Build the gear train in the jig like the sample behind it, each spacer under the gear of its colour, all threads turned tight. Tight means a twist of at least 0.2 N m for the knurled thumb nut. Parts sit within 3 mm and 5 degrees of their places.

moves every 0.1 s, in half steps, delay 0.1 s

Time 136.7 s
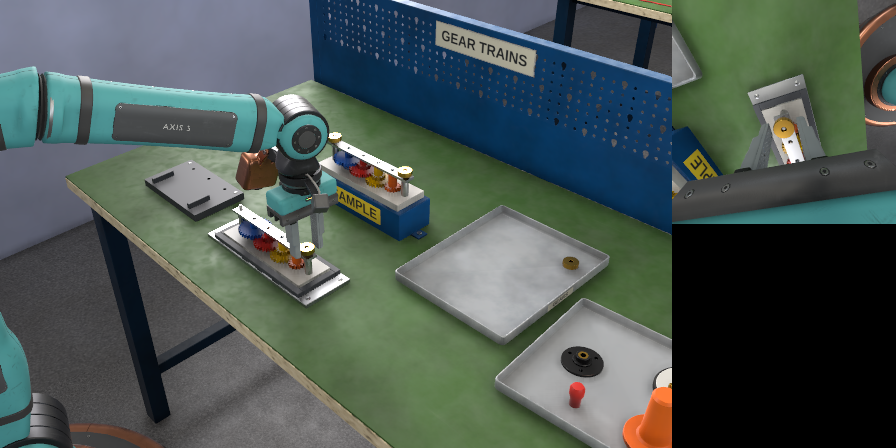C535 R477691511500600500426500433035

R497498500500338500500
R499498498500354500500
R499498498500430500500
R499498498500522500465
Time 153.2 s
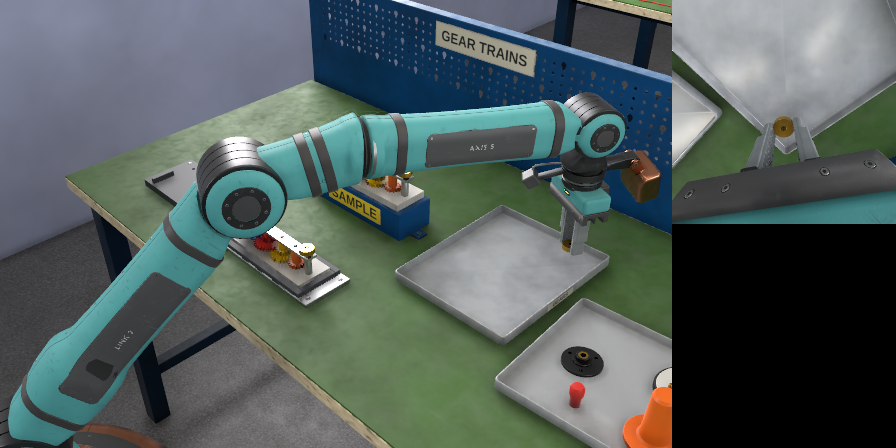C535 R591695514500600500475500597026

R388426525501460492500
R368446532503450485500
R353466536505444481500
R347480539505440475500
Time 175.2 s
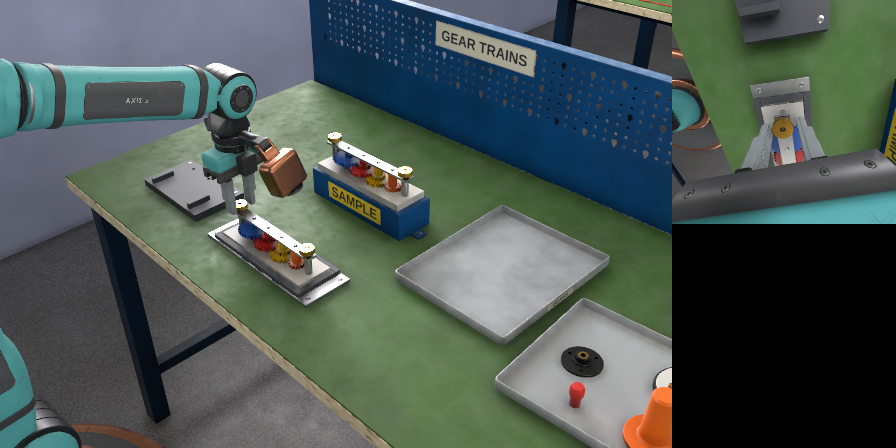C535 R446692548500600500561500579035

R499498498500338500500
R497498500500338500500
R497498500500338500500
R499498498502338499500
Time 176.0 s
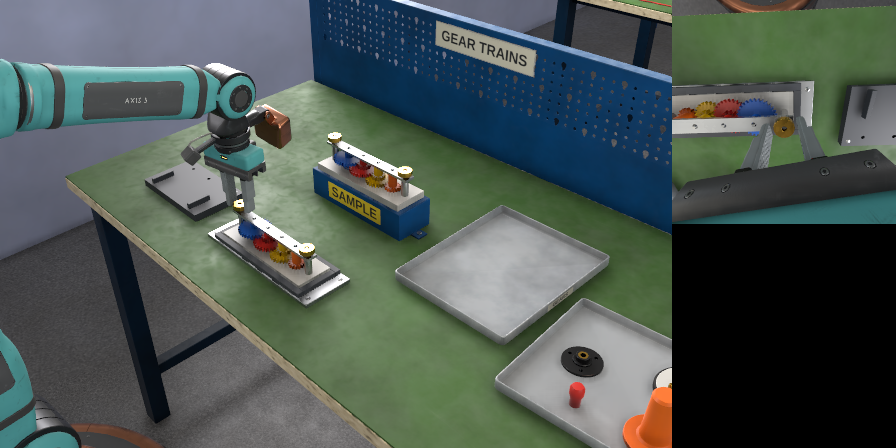C535 R445692548501600500415500553035

R499498498500338500500
R499498498500338500500
R499498498500338500500
R499498498500338500500
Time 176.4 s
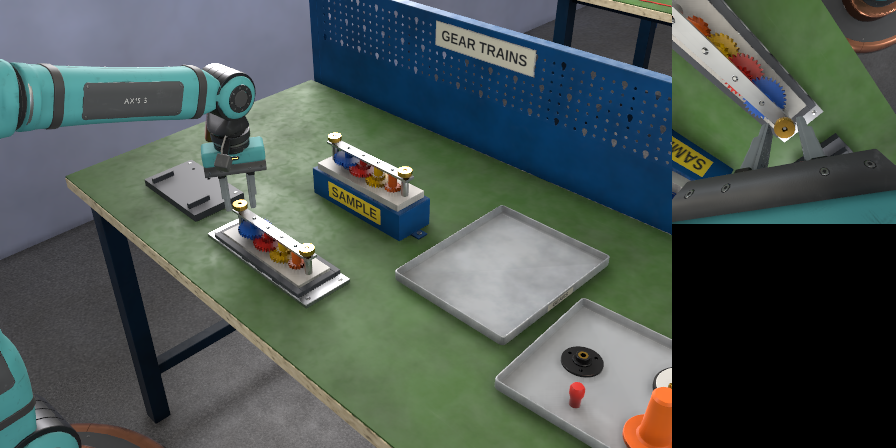C535 R445692548501600500404501472035

R499498498500338500500
R499498498498338501500
R499498498498338501500
R499498498499338498500
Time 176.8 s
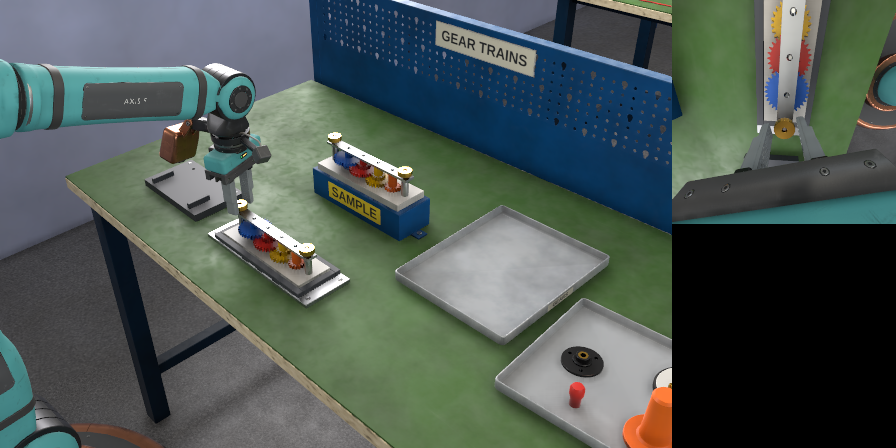C535 R445692548500600501456501410035

R499498498500338500500
R499496498500354500500
R499498498500430500500
R500498500500522500465
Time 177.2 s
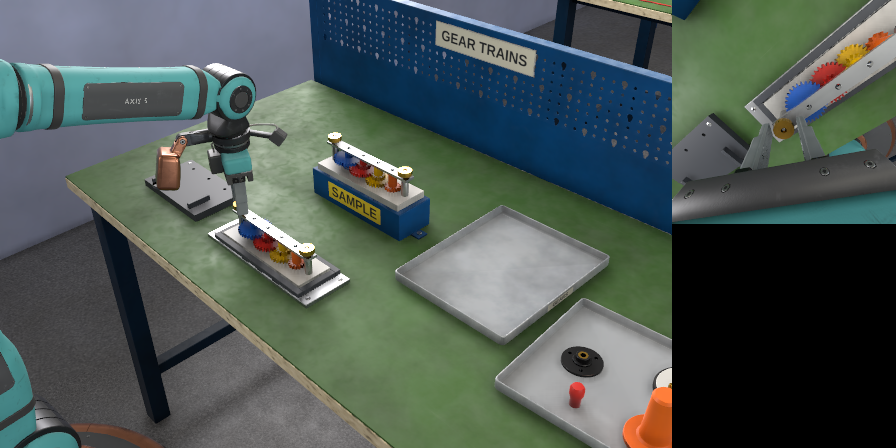C535 R445692548500600501535501406035

R497498500500600500500
R499498498500642500500
R499498498500656500500
R499498498500660500500
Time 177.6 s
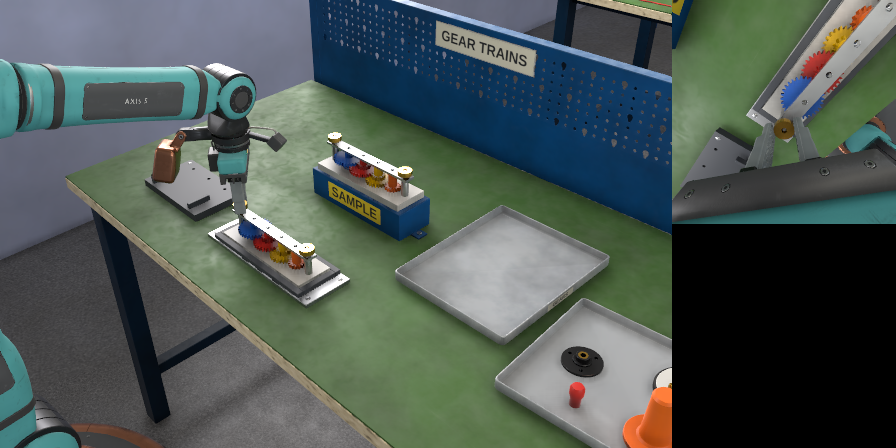C535 R445692548500600501494501400027

R499498498500662500500
R497498500500662500500
R497498500500662500500
R497498500501662502500
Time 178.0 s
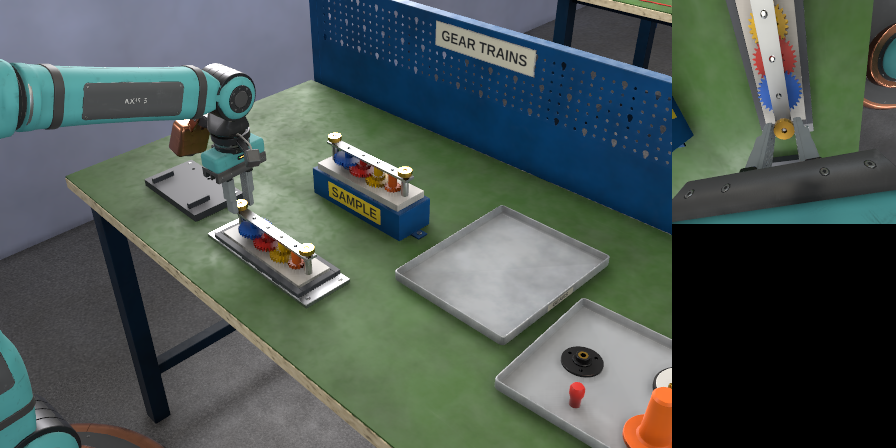C535 R445692548501600500422501437027

R499498498501662502500
R499498498501662502500
R499498498501662502500
R499498498500662500500
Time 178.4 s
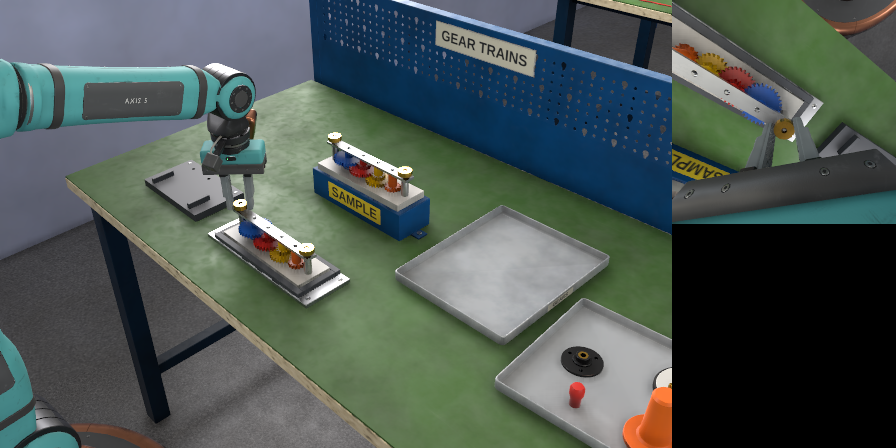C535 R445692548500600500401500516027

R499498498500662500500
R499498498500662500500
R500498500500662500500
R502498499500664500500
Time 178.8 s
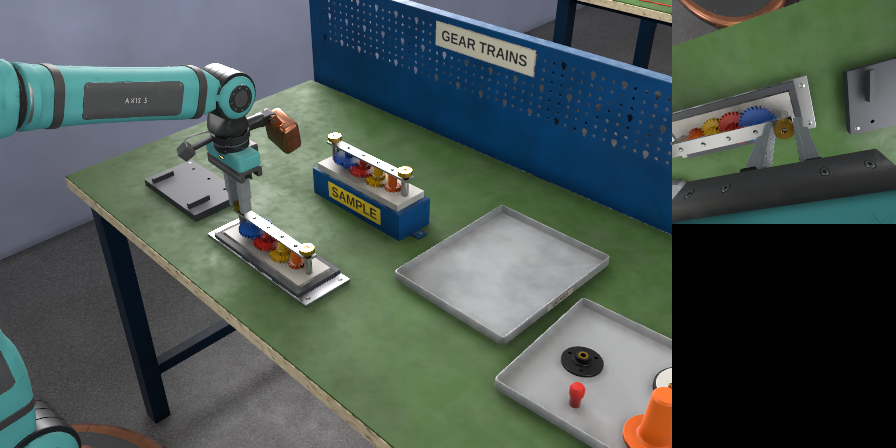C535 R445692548500600500445500584027

R502498499500664500500
R500498497502662499500
R500498497502662499500
R500498497500662500500
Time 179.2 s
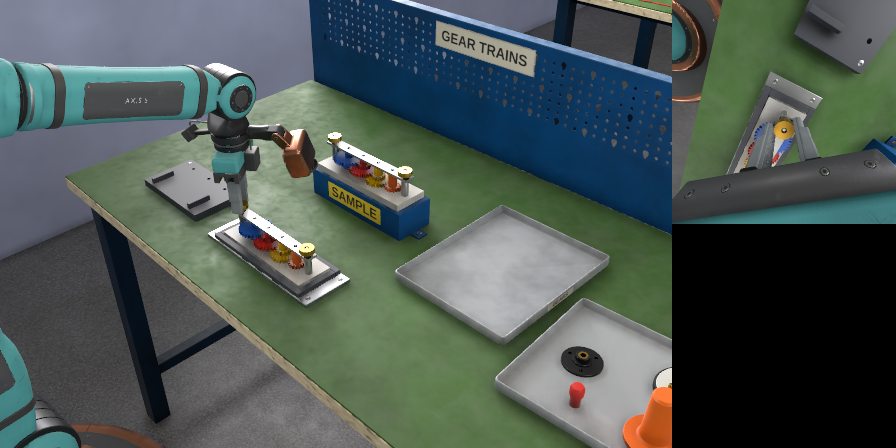C535 R445692548500600500526500597027

R500498497500662500500
R500498497500662500500
R500498497500662500500
R500498497500662500500
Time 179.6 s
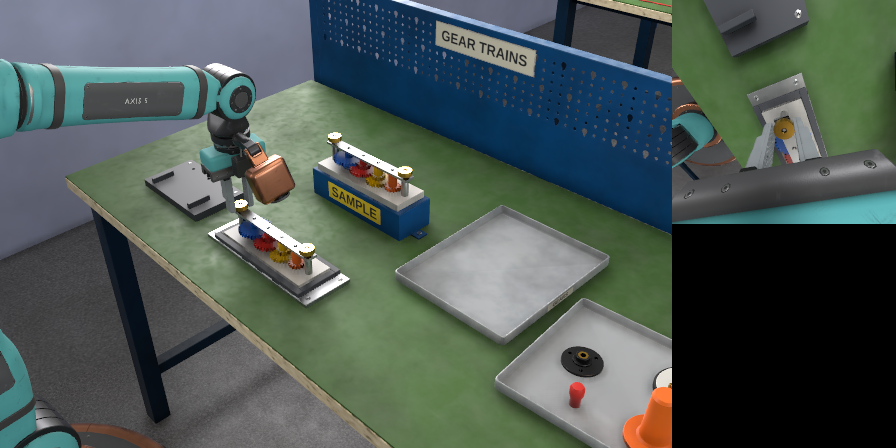C535 R445692548500600500589500545027

R500498497500662500500
R500498497500654500500
R500498497500616500500
R500498497500570500500
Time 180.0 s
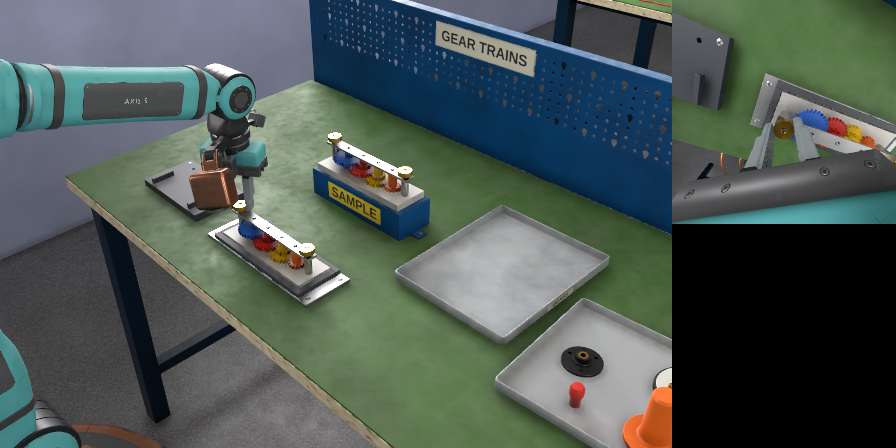C535 R445692548500600501594500465027

hold
hold
hold
hold
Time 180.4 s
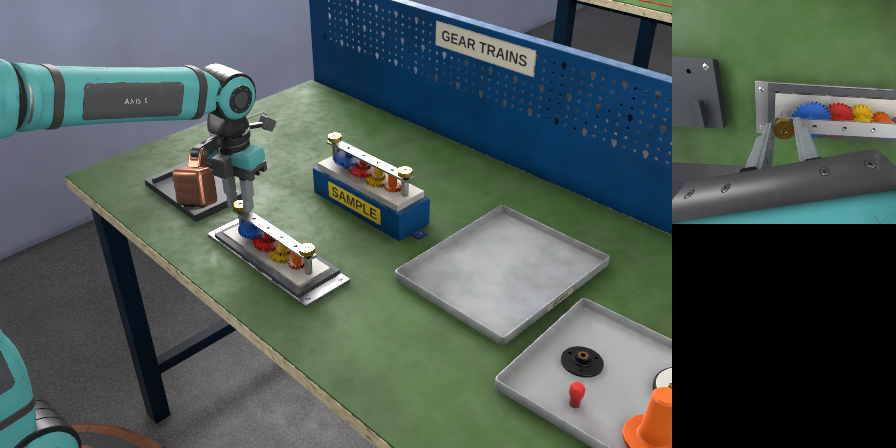C535 R445692548500600501584500446027

R500498497500454500510
R500498497500406500508
R499498498500364500500
R497498500499346498500
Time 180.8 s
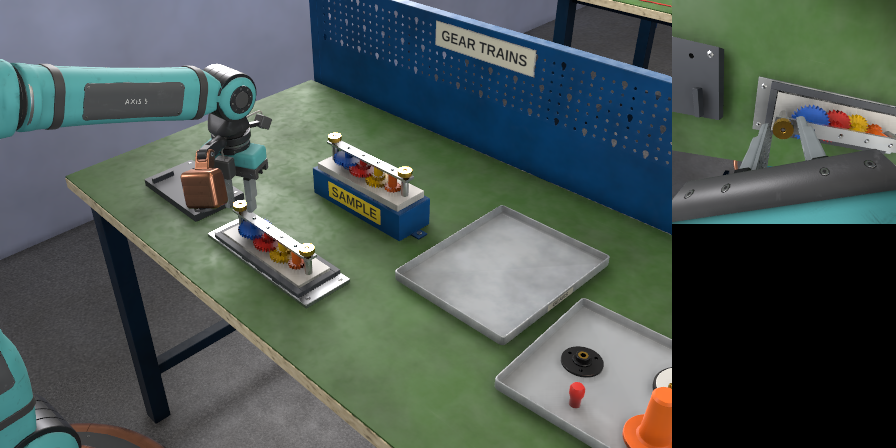C535 R446692548500600501595500468035

R497498500499340498500
R499496498499338498500
R499496498500338500500
R499498498500338500500
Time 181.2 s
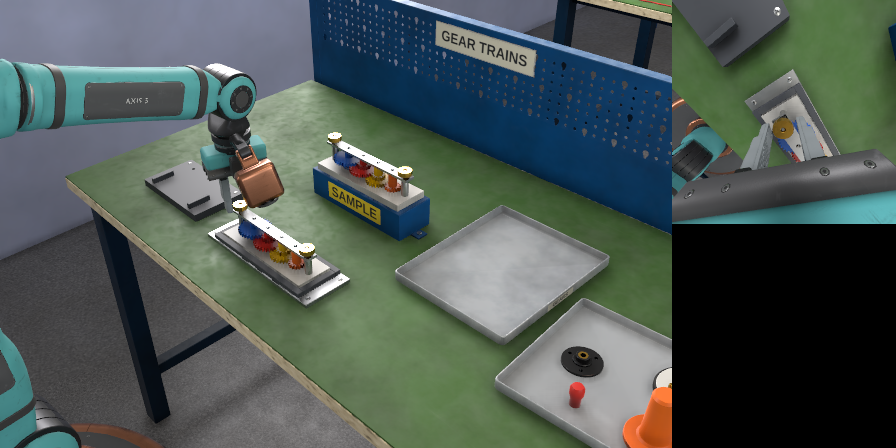C535 R445692548500600500588500547035

R499498498502338499500
R499498498502338499500
R499498498502338499500
R499498498500338500500
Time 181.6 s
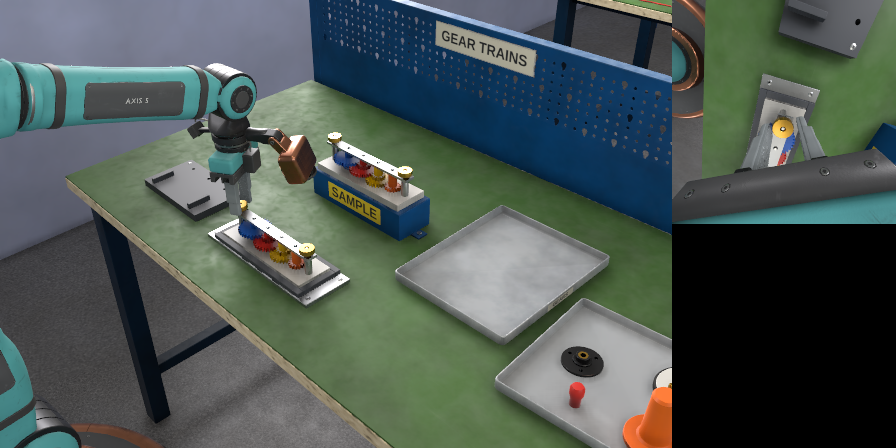C535 R445692548500600500524500597035

R499498498500338500500
R499498498500338500500
R499498498502338499500
R499498498502338499500
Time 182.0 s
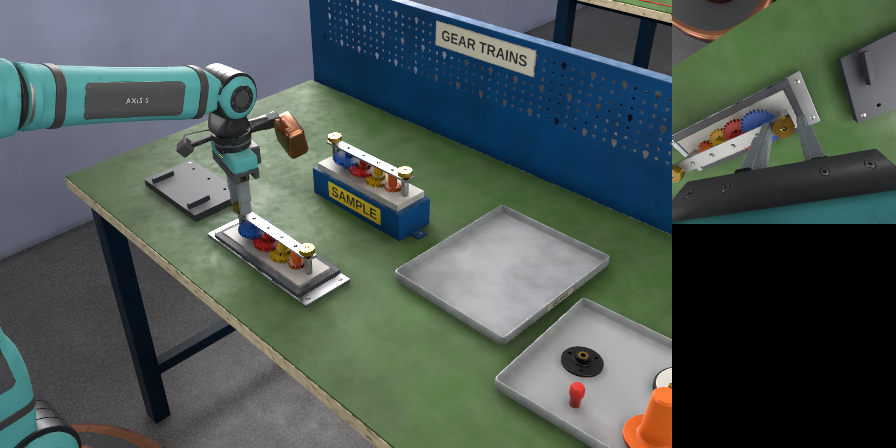C535 R445692548500600500444500583035

R499498498500338500500
R499496498500338500500
R499498498500338500500
R499498498500338500500
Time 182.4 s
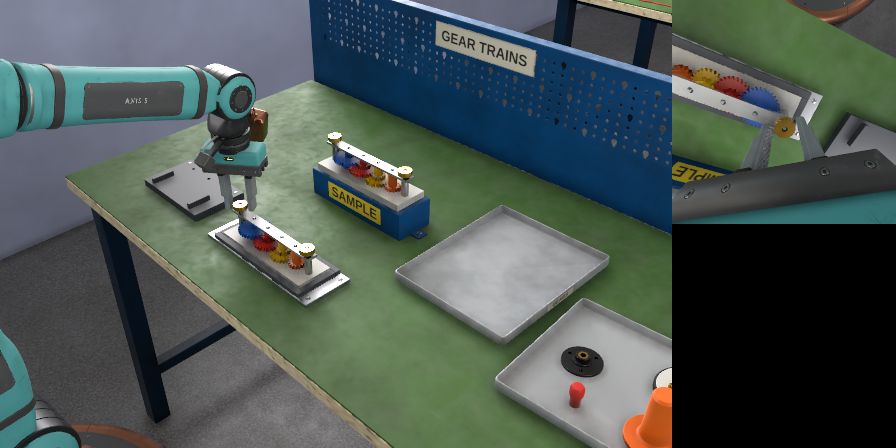C535 R445692548501600500401501513035

R499498498500338500500
R499498498500338500500
R499498498500338500500
R499498498498338501500
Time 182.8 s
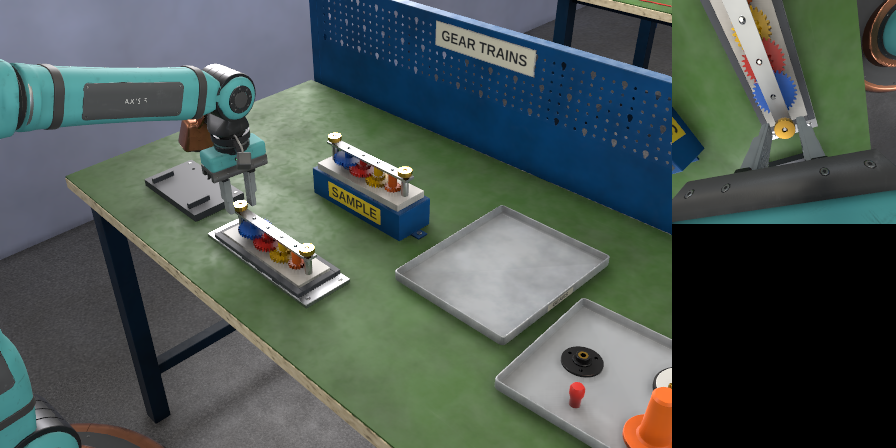C535 R445692548501600500424501435035

R497498500498338501500
R497498500498338501500
R497498500500338500500
R499496498500354500500
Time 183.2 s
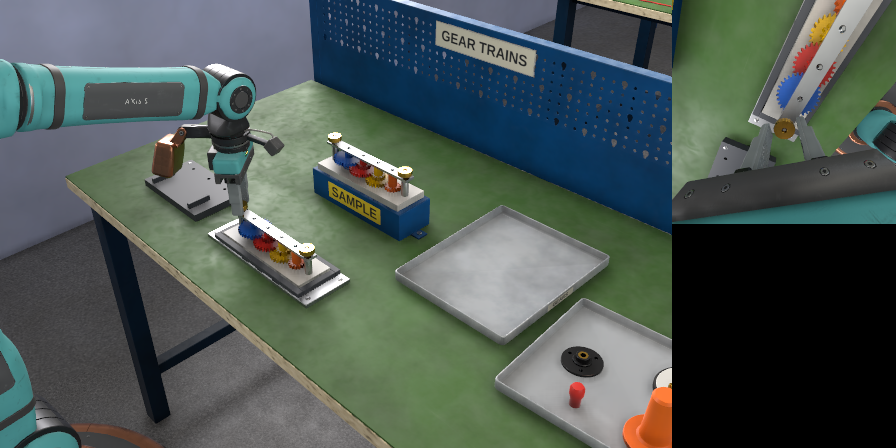C535 R445692548500600500497500400035

R499498498500428500500
R499498498500516500465
R499498498500592500500
R499498498500630500500
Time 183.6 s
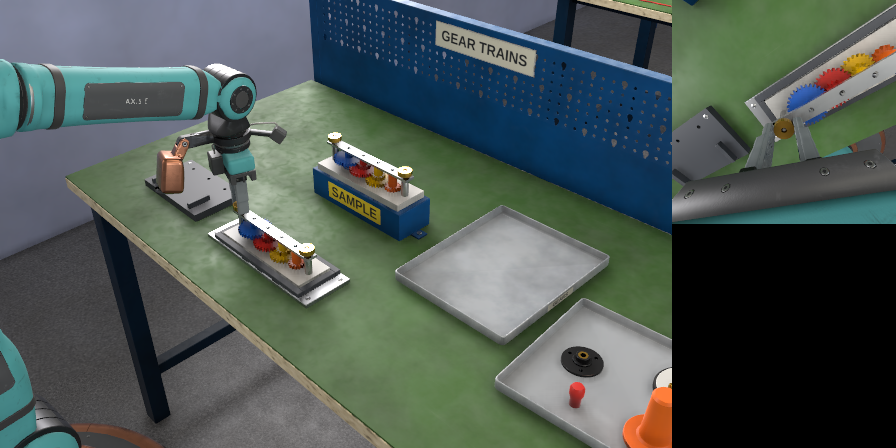C535 R445692548500600501532501405027

R499498498500646500500
R499498498500650500500
R499498498500652500500
R500498500500650500500
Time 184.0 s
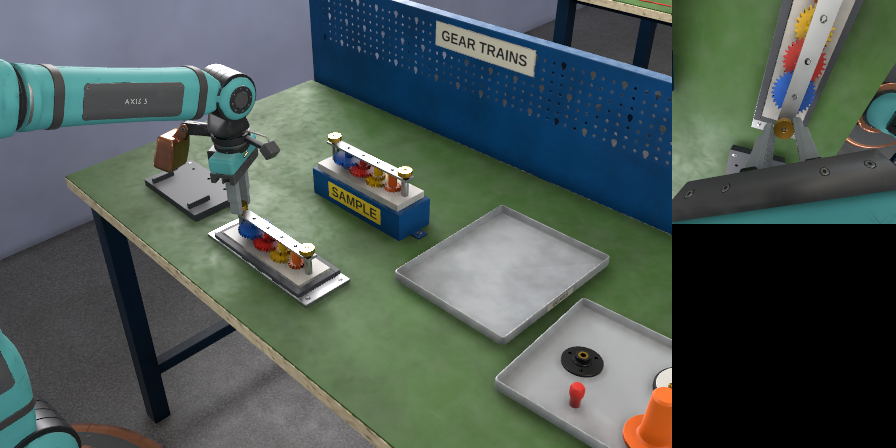C535 R445692548500600501461501408027

R499498498500650500500
R500498500500650500500
R499498498500652500500
R499498498500652500500
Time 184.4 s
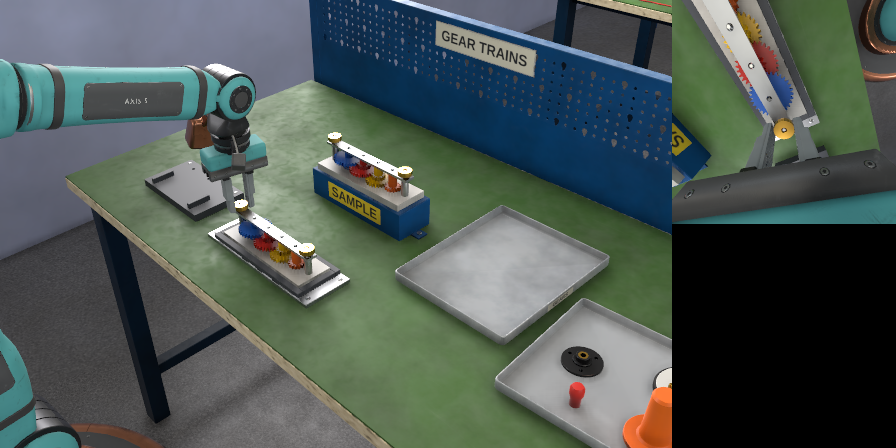C535 R445692548500600500407500462027

R499498498501652502500
R499498498501652502500
R499498498501652502500
R499498498500652500500
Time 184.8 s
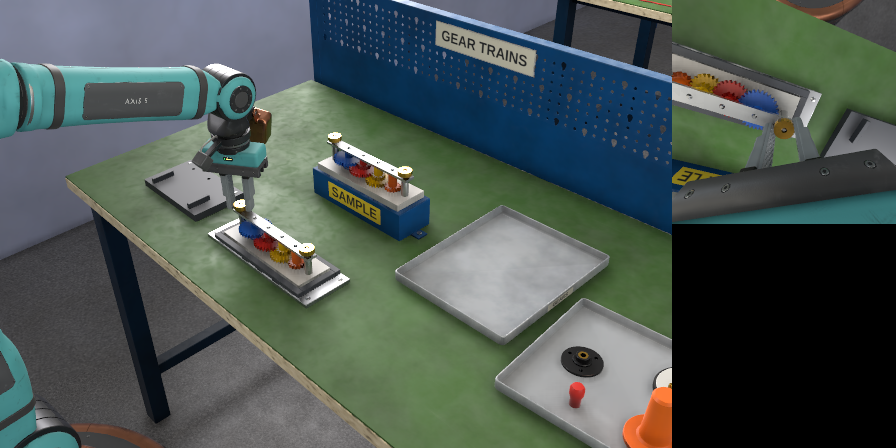C535 R445692548500600500408500539027

R499498498500650500500
R499498498500650500500
R499498498500650500500
R500498497500652500500
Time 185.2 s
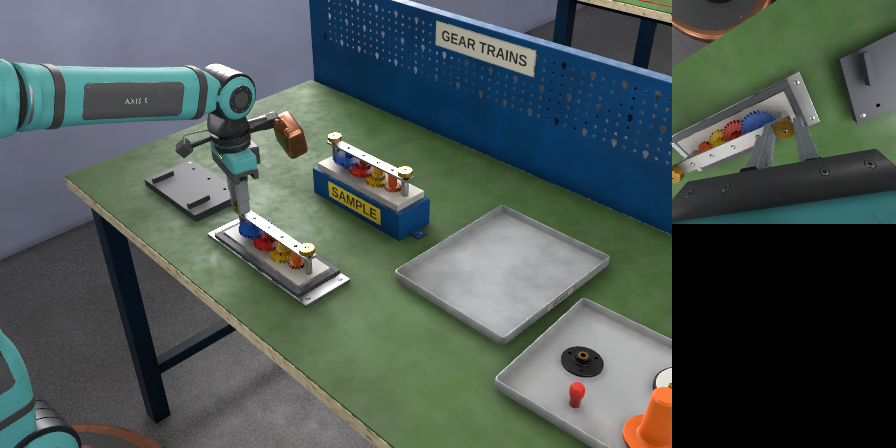C535 R445692548500600500461500592027

R500498497500652500500
R500498497500652500500
R500498497500652500500
R500498497500650500500
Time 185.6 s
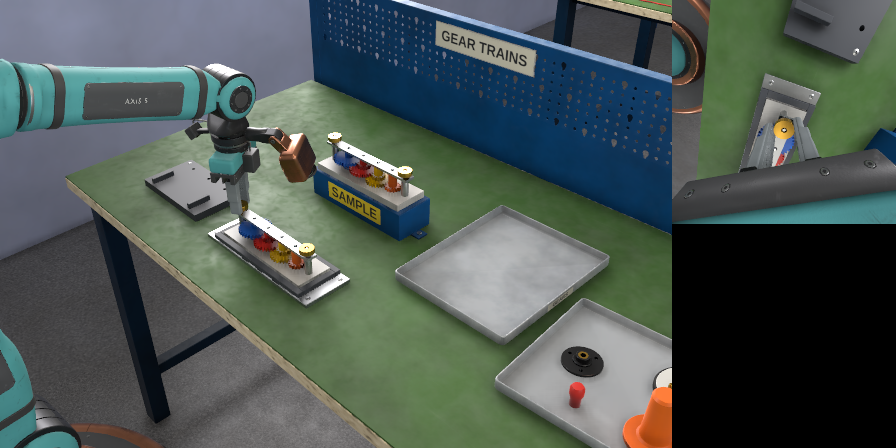C535 R445692548500600500538500593027

R500498497500652500500
R499498498500644500500
R499498498500610500500
R497498500500568500500
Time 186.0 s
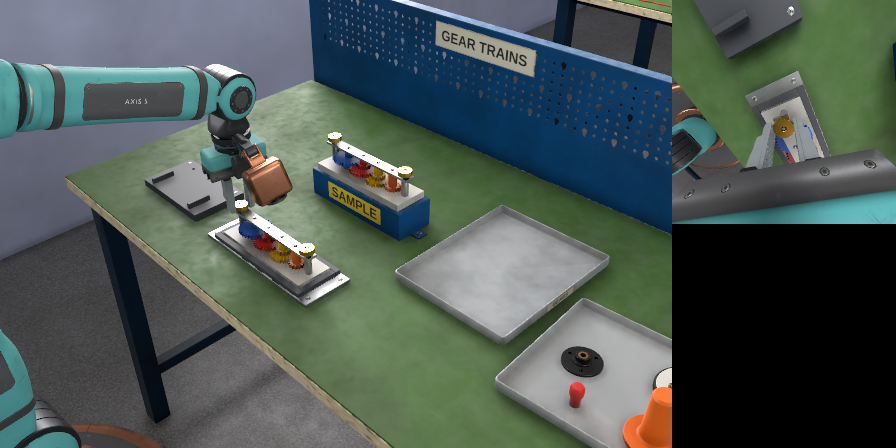C535 R446692548500600500591499542027

hold
hold
R499498498
hold
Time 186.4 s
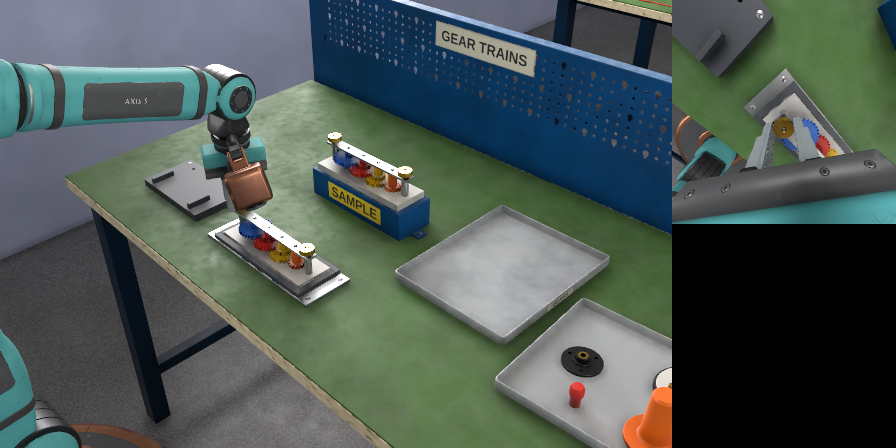C535 R445692548500600500597500523027

R499498498500510500500
R499498498500548500500
R499498498500594500500
R499498498500632500500
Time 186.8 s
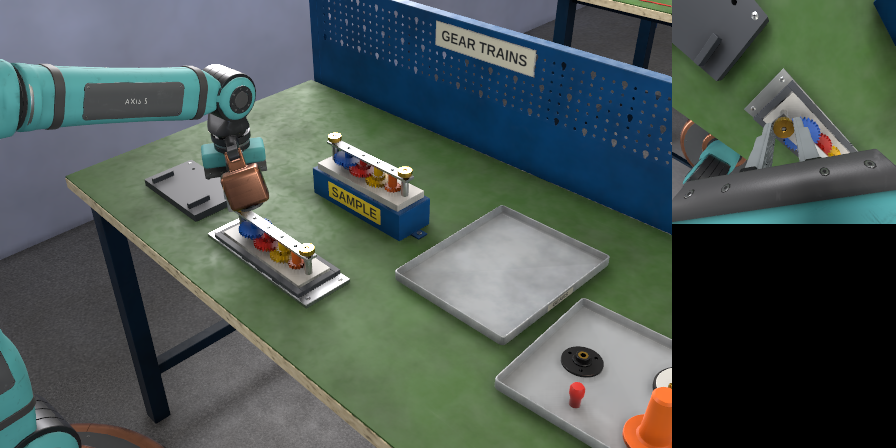C535 R445692548500600500599500513027

R499498498501644502500
R499498498501614502500
R499498498501572502500
hold
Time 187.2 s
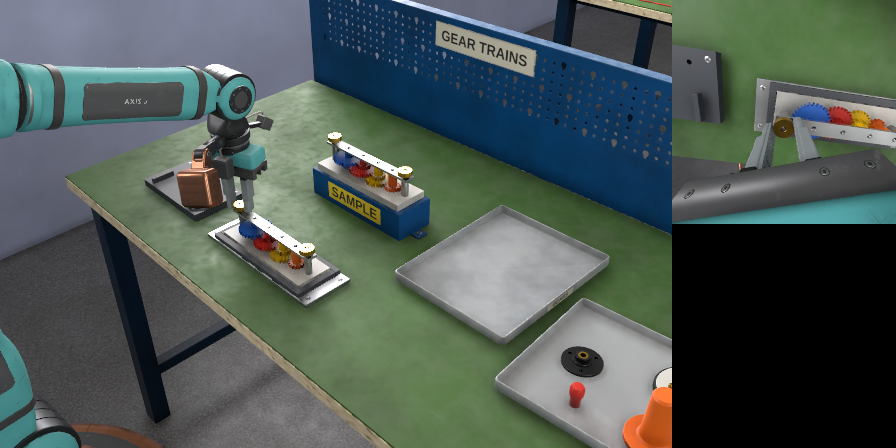C535 R445692548500600500587500450027

hold
hold
hold
R499498498500502500510
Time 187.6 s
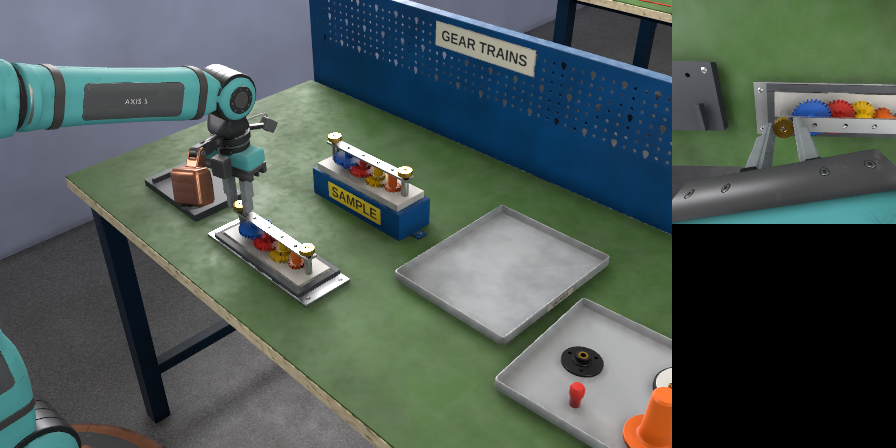C535 R445692548500600500582500443027

hold
hold
hold
R499494498
R500480500503496497500
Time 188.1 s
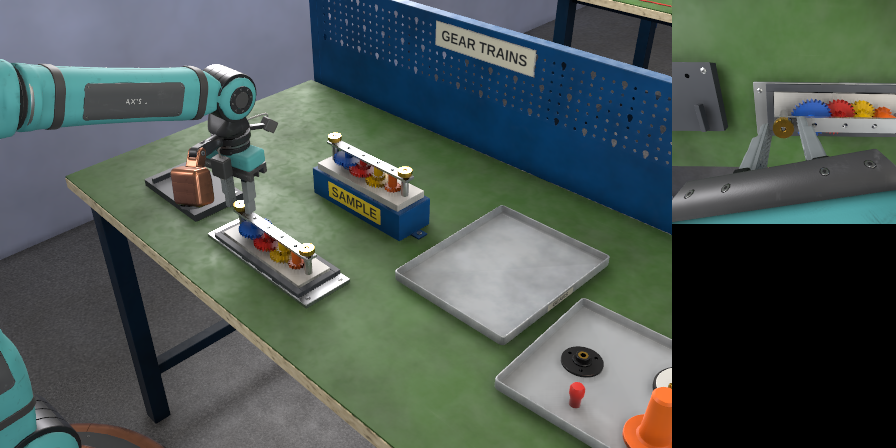C535 R445692548500600500582500442037

R500460500506490492523
R500434500513482487500
R497416500518474485500
R492402496522468482500
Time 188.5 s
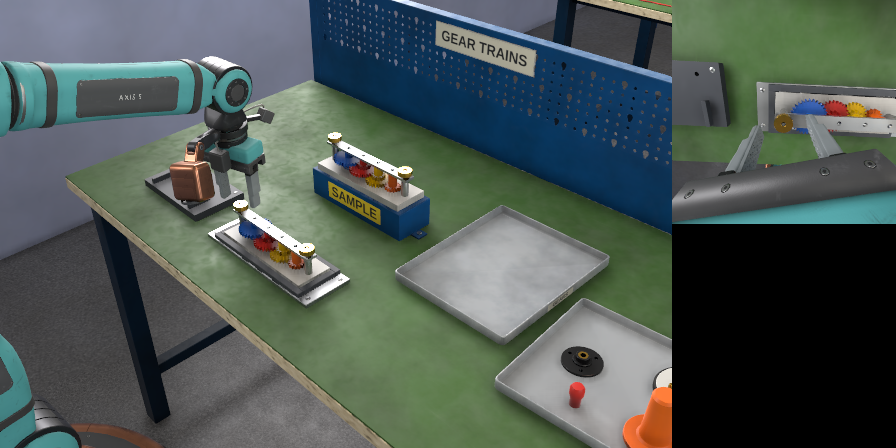C535 R446687548503600504585499447060

R488396492524466482500
R477394482526466481500
R468398474526468484500
R462414467523472486500
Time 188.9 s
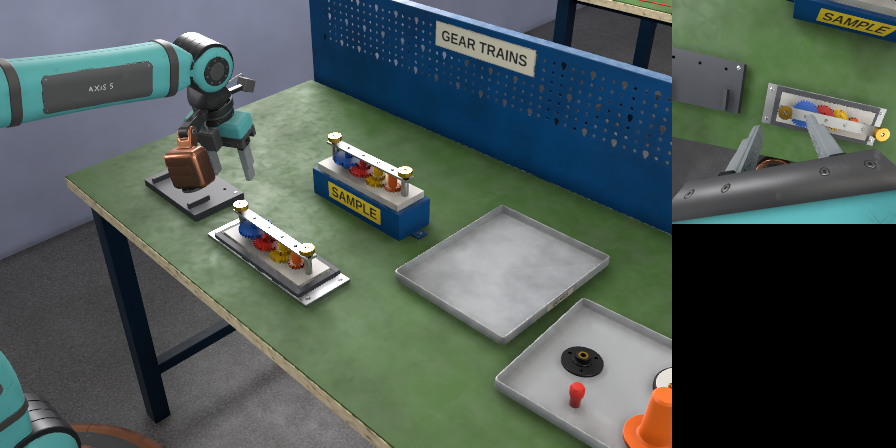C535 R444672547510598517592497462060

R462432467518478490500
R471458475
hold
hold
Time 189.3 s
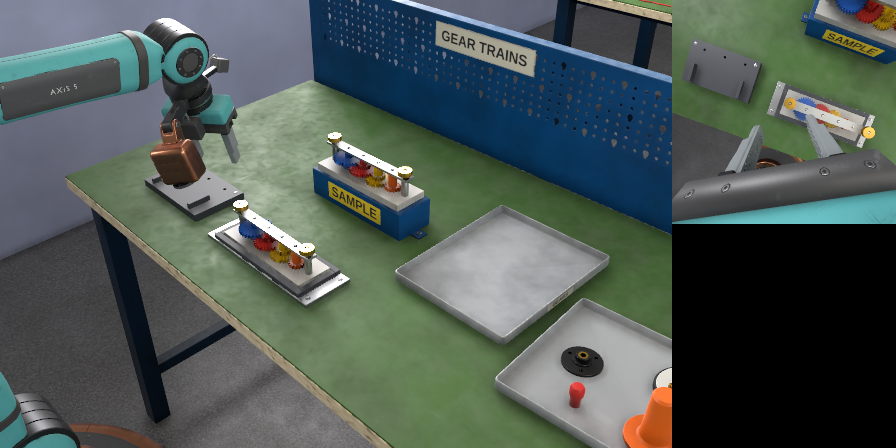C535 R439662543513595527596495472060

hold
hold
hold
hold
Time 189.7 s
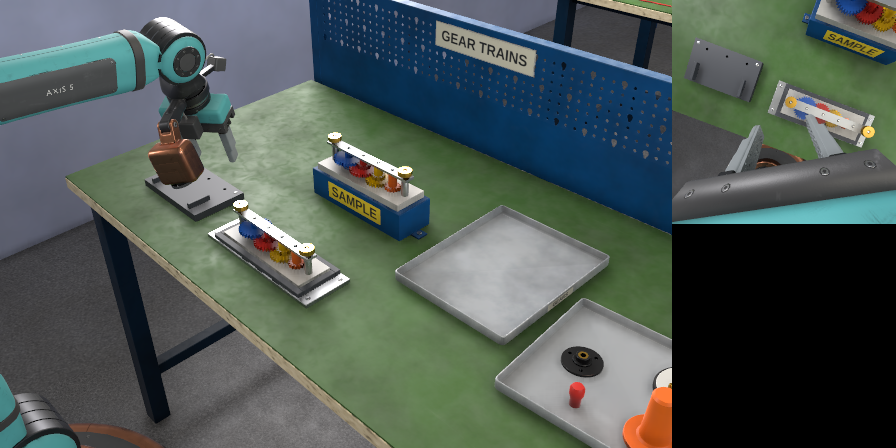C535 R438661543513595528596495473060

hold
hold
hold
hold
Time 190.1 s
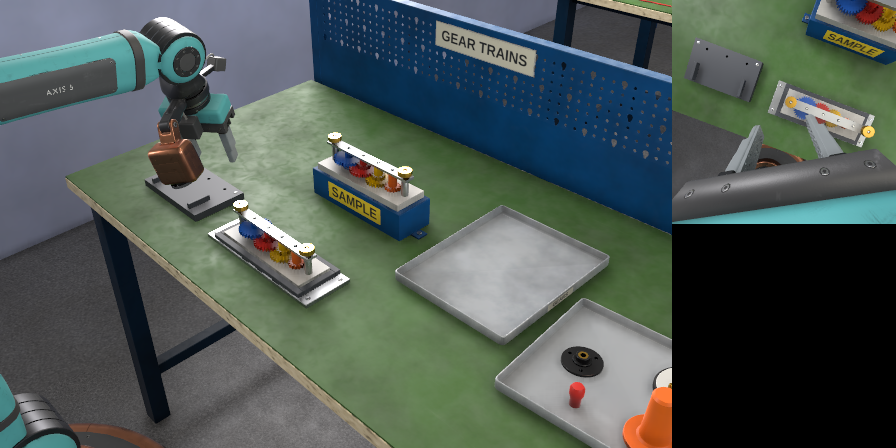C535 R438661542513595528596495473060

done
